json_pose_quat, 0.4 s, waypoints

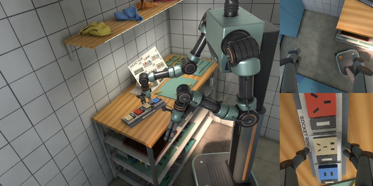R 534 -212 39, 0 0 -100, 63 -78 0, 89, tips 0 -54 146, 12 52 146, -12 52 147. L 385 249 216, 29 0 -96, -35 -93 -11, 126, tips 0 75 145, 12 -74 147, -12 -74 147. Base. Camera 408 1043 1011, 11 -82 -56, -99 -3 -15
{"right": {"position": [0.534, -0.212, 0.039], "rotation": [0.002, 0.943, 0.332, -0.001], "gripper": 0.089, "thumb": [0.000, -0.054, 0.146], "index": [0.012, 0.052, 0.146], "middle": [-0.012, 0.052, 0.147]}, "left": {"position": [0.385, 0.249, 0.216], "rotation": [0.028, -0.972, 0.183, -0.146], "gripper": 0.126, "thumb": [0.000, 0.075, 0.145], "index": [0.012, -0.074, 0.147], "middle": [-0.012, -0.074, 0.147]}, "base": [0.000, 0.000, 0.000]}

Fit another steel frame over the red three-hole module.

{"right": {"position": [0.534, -0.212, 0.057], "gripper": 0.090, "thumb": [0.000, -0.053, 0.146], "index": [0.012, 0.053, 0.146], "middle": [-0.012, 0.052, 0.146]}, "left": {"position": [0.385, 0.248, 0.216]}}
